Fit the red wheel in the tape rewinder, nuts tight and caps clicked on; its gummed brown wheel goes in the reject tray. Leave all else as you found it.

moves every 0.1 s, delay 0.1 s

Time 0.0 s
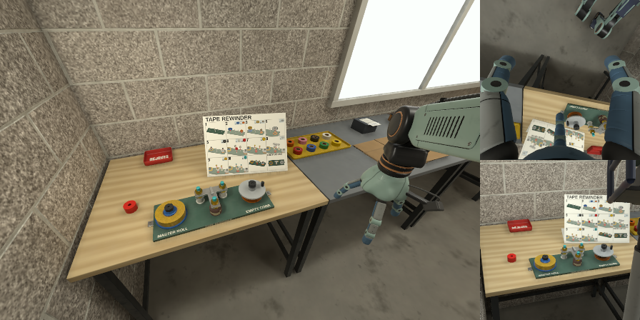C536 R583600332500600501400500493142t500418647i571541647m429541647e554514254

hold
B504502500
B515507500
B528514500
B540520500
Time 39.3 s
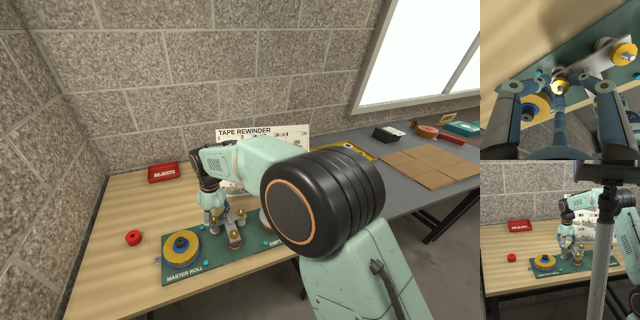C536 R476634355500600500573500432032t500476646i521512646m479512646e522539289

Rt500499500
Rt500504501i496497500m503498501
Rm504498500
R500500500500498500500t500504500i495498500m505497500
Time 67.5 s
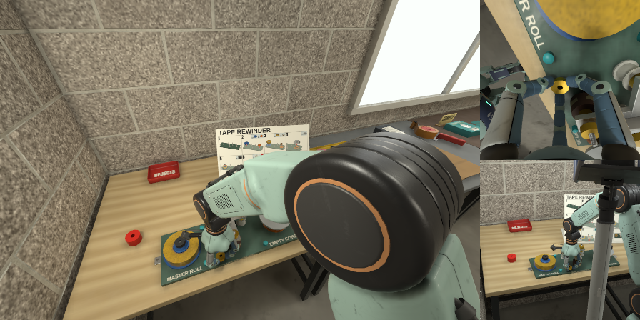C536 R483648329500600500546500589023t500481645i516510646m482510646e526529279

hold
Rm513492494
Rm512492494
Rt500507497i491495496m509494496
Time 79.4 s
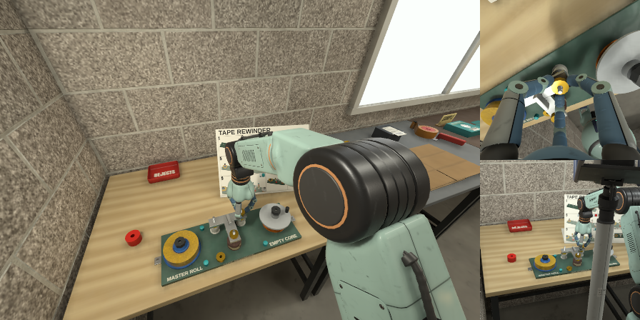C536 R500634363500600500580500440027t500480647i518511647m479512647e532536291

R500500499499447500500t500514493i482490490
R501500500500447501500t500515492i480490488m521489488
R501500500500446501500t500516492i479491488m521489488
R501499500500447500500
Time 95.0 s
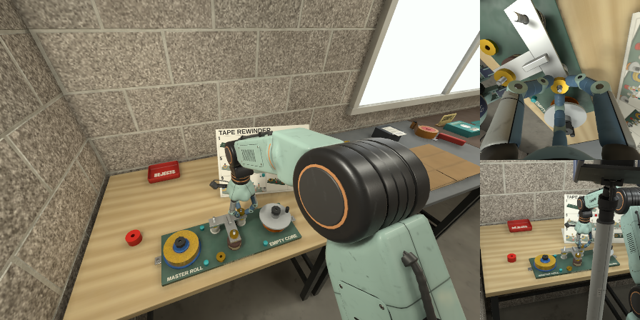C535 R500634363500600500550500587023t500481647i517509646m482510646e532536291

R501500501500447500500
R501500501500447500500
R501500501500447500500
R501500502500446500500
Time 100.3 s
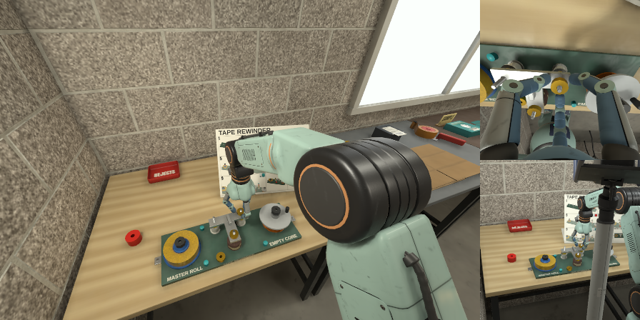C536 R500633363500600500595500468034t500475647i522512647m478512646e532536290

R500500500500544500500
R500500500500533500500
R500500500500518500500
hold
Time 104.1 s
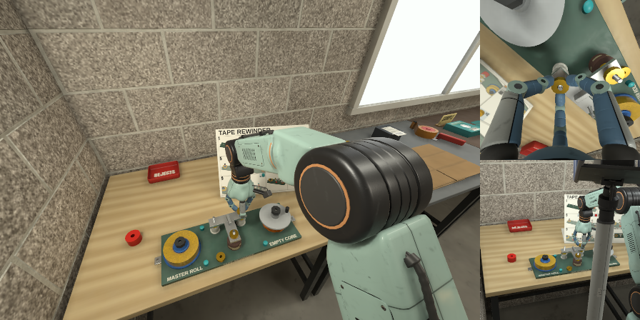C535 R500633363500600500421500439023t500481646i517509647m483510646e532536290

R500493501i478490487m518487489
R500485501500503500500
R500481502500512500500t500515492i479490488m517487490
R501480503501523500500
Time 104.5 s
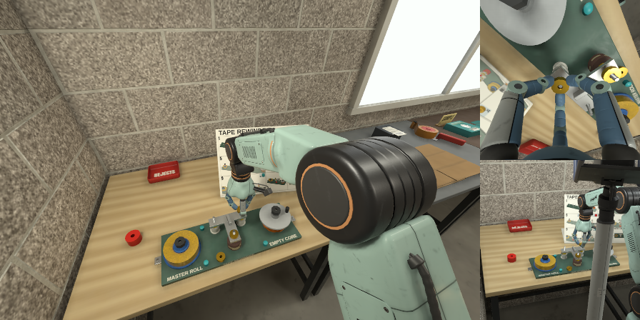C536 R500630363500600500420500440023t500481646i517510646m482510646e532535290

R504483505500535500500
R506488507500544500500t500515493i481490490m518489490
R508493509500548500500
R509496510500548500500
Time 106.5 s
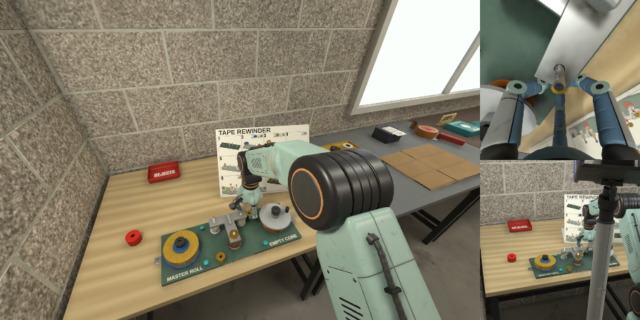C536 R508648372500600500468500595023t500481646i517510646m482510646e533545300

Rt500511495i486493493m514491493
Rt500504499i495497498m505497498
Rt500499500i501500500m499501500
Rt500497500i503501500m497502500
Rt500495500i504503500m496502500
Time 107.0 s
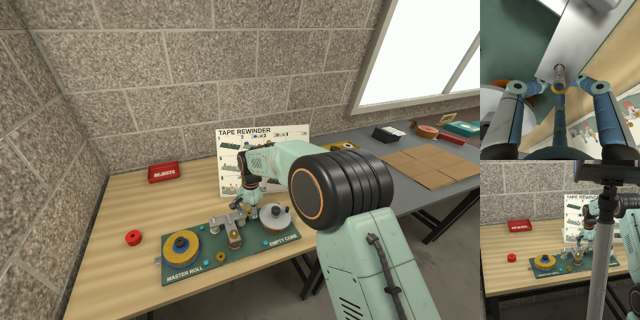C536 R508648372500600500468500595026t500479646i518510647m481511647e533545300

Rt500494500i505504500m495503500
Ri504503500m497502500
Rt500498500m499501500
R500499500
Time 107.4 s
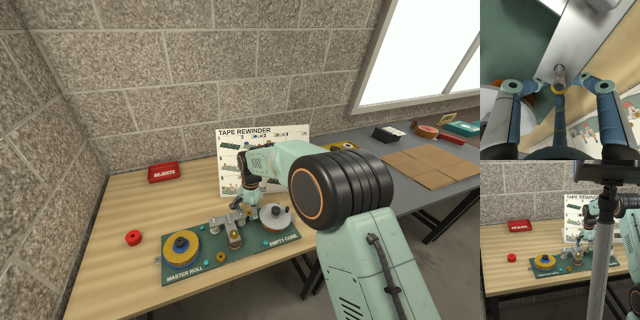C536 R508648372500600500468500595037t500474646i523513647m477514647e533546300

R500492500
R500481500
R500466500
R500455500500502500500
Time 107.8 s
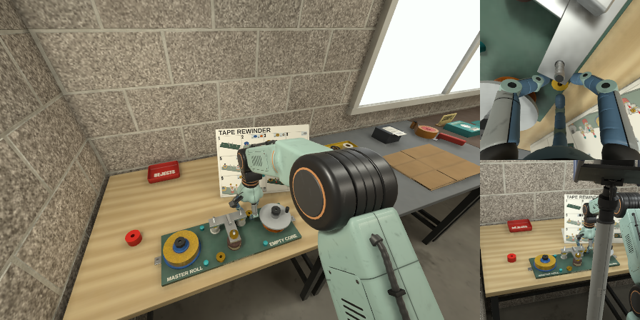C536 R508644372500600500468500595038t500473646i523514647m477514647e533544298

R499455498500508500500
R497462495500517500500
R493473487500532499500
R491484480500544499500
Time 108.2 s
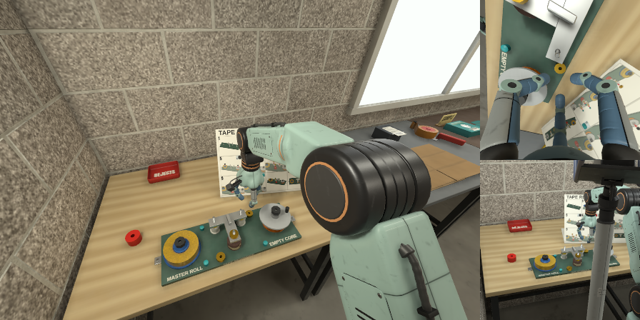C536 R507624370500600500487499599038t500473646i523514647m477514647e535536291

R490491476500550500500
R489494476500552500500
R489497477500553500500
R489499477500552500500
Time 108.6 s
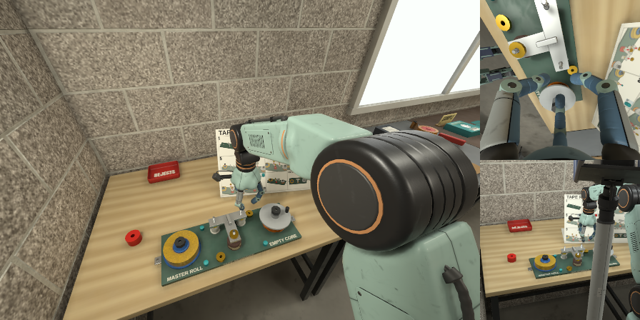C536 R502620360500600501559499581038t500473646i523514647m477514647e535530284

R490501476500552500500
R490502476500552500500
R490504477500553500500
R490507478500552500500
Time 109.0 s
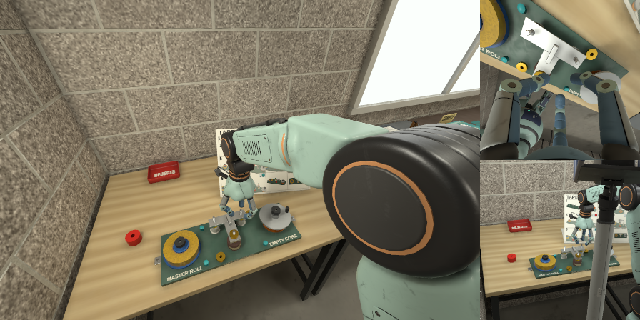C536 R499621350500600500597500524038t500473646i523514647m477514647e535526279

R491512480500551500500
R493516484500549500500
R496520491500543500500
R498523497500533500500
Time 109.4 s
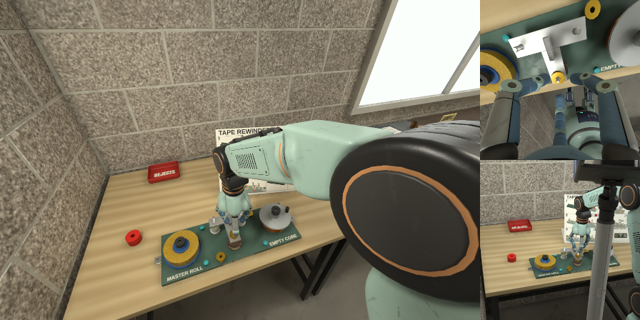C535 R495627342500600500582500443038t500473646i523514647m477514647e534525276

R500520500500519500500
R501513500
R500506499
R500502500
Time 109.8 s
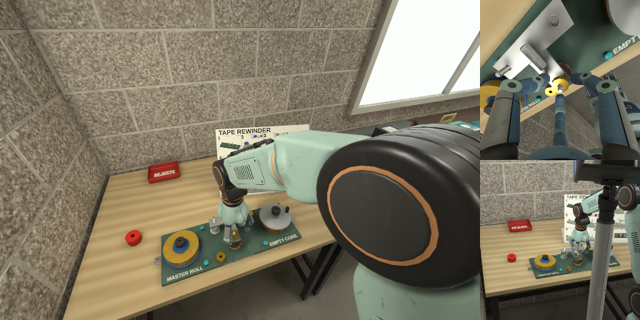C536 R494634341500600500566500425038t500473646i523514647m477514647e533527278

hold
hold
Rt500505500i496497500m504497500
hold
R500500500500499500500t500505500i496497500m504497500
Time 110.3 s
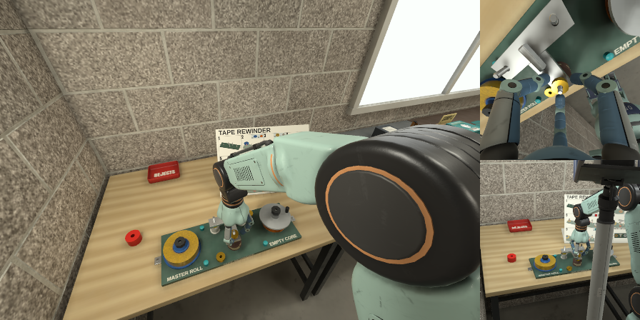C536 R494634341500600500566500425036t500474646i523513647m477513647e533527278

R500500500500498500500t500505500i495497500m504497500
R500500500500495500500t500505500i495498500m501500500
R500500500500489500500t500499500i495498500
R500500500500480500500t500504498i495497497m507497497
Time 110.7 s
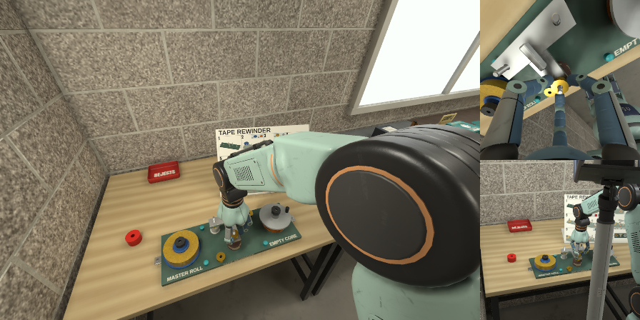C536 R494634341500600500571500429027t500480647i518511647m480511647e533527278

R500500500500471500500t500510495i488492493m516492493
R500500500500459501500t500513494i486490491m519490491
R500500500499450501500m518491491
R500499500499447500500t500513495i485491492m518491491
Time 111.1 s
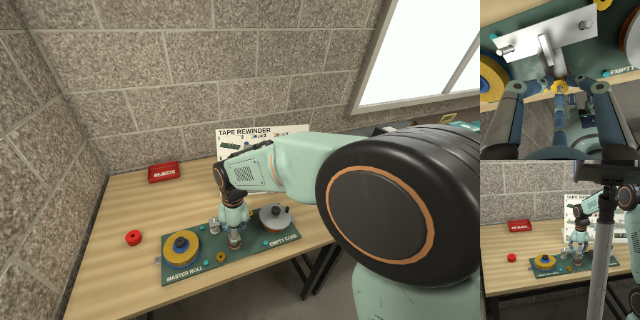C536 R494634341500600500593500464024t500480646i517509646m481510647e533527278

R500499500500447500500t500515493i483491490m520490489
R500500500500447500500t500516492i481490489m522489488
R501499500500446500500t500517491i480489488m523488487
R501499500500446501500
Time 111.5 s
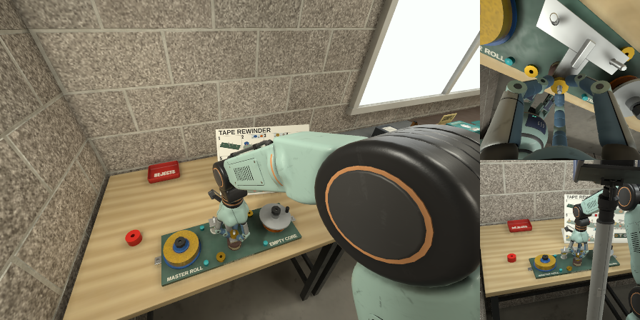C536 R494634341500600500590500543024t500481646i517509646m481510646e533527279

R501499500500446501500t500517492
R501499501500446500500
R501499501500447500500
R501499501500446500500
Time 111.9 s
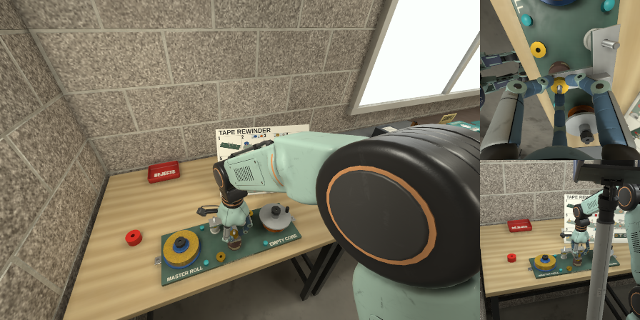C535 R494634341500600500530500595023t500480646i517508646m482510646e533527278

R501499501500446500500
R501499501500446500500i479491488m521488488
R501499502500446500500
R501499502500446500500
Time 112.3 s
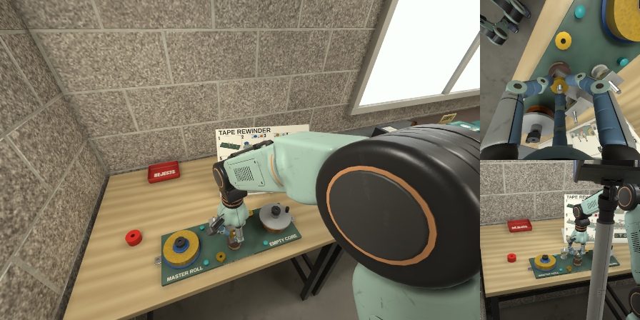C535 R494634341500600500451500587023t500480646i518508646m482510646e533526278

R501499502500447500500
R500499502500446500500
R500499502500446500500
R500499502500446500500i478490488m519487489
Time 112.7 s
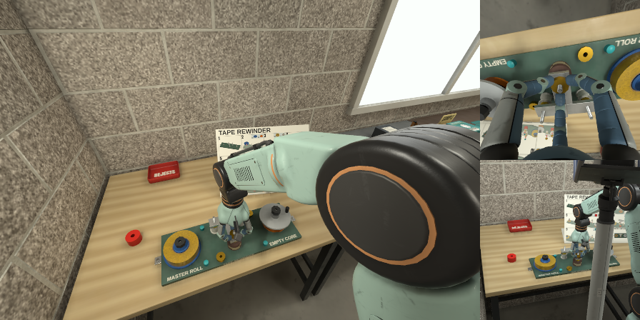C535 R494634341500600500403500524023t500480646i518509646m483510646e533527278

R500499502500446501500
R500499502500447501500
R500499501500447500500
R499499501500446500500
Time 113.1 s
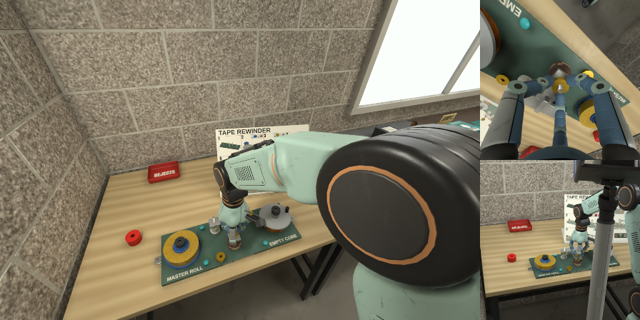C535 R494634341500600500416500445023t500481646i518509646m482510646e533527278

R499500501500446500500m520486488
R499500501500446500500
R499499501500448501500
R499499501500455501500
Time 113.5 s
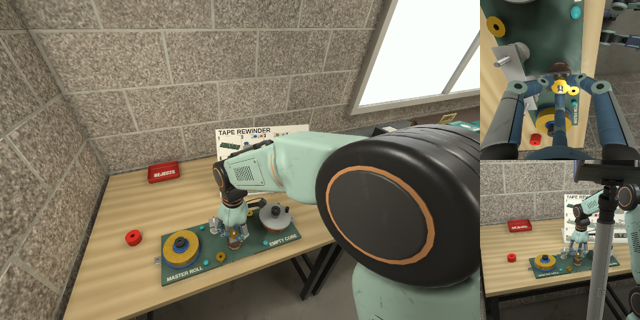C535 R494634341500600500493500400023t500481646i517509646m482510647e533527278

R500499501500465500500
R499500500500481500500
R499500500500494500500
Rm522487487
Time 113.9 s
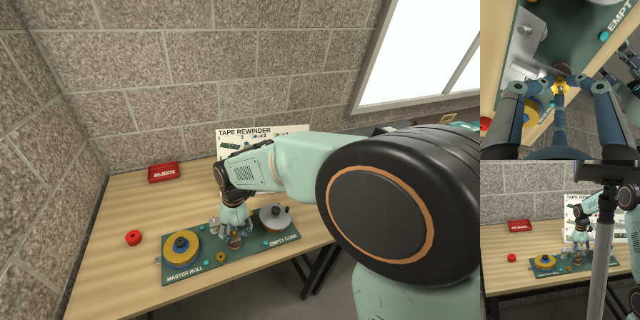C536 R494634341500600500534500406023t500481646i517510646m481510647e533527278

hold
Rt500512494i484492491m517490491
R500499500500503500500t500504499i494497498m506496498
R500499500500507500500t500499500i501500500m499500500
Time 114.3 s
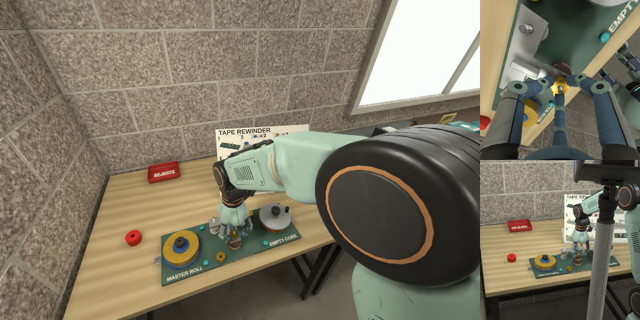C536 R494634341500600500535500406023t500481646i517510646m481510647e533527278

R499500500500517500500t500497500i503502500m497501500
R499500500501528500500t500496500i503502500m496501500
R500500500501540500500t500497500
R501500500500550500500m498501500
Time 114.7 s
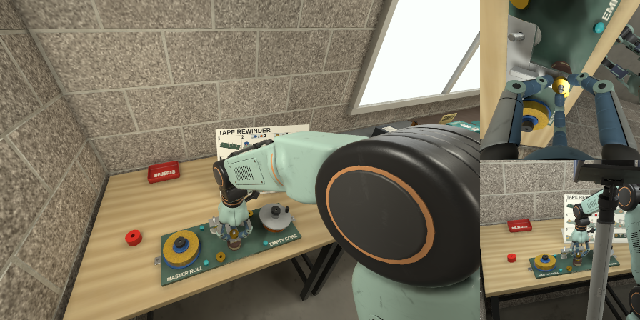C536 R494634341500600500502500400031t500477646i521511647m478511647e533526278

R500500500500553500500t500499500
R500500500500554500500t500499500i501501500
R500500500500553500500t500499500m501501500
R500500500500553499500t500499500
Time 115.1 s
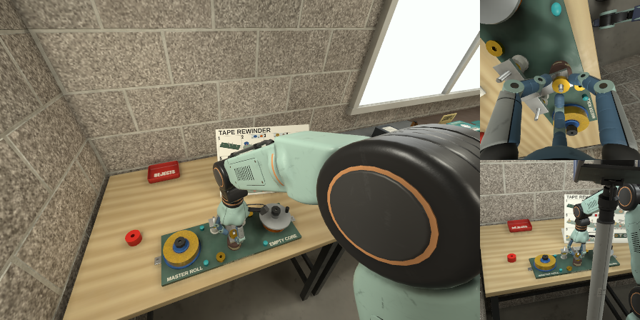C536 R494634341500600500430500429034t500476646i522512647m477512647e533526278

R500500500500554499500t500499500
R500500500500555500500
R500500500500554500500
R500500500500554500500
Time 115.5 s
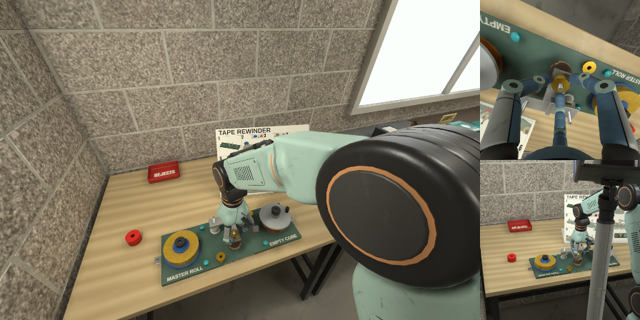C536 R494634341500600500400500503034t500475647i522513647m478513647e533527278

R500501500500554500500m499500500
R500501500500554500500
R500500500500554500500
R500500500500553500500
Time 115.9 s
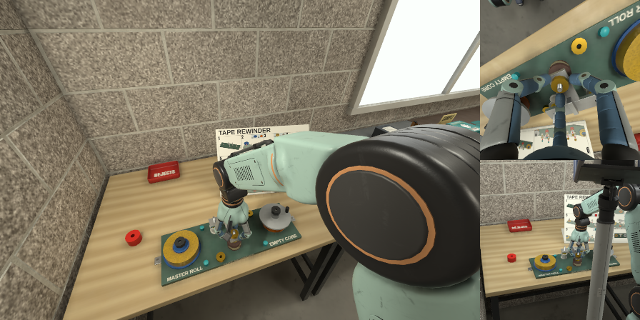C536 R494634341500600500435500576035t500475647i522513647m478513647e533527278

R500500500500554500500
R500500500500554500500
R500500500500553499500
R500500500500553499500
